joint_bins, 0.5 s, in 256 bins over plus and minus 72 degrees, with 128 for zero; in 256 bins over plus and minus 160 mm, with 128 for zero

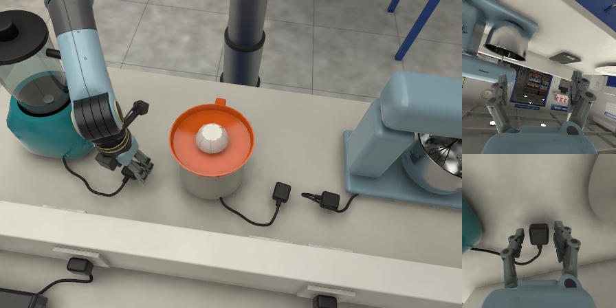R joints -3 46 66 -127 75 -138, 295 -577 33, -6 10 -99, 88 48 -1, 56. L joints 12 19 90 55 -56 -27, 592 257 228, 68 -48 -55, 43 87 -22, 104. Torso joints 685. Camera 705 -648 739, -38 34 -86, 61 79 5

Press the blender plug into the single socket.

129 127 126 127 127 127 138 128 128 128 128 128 128 255 128
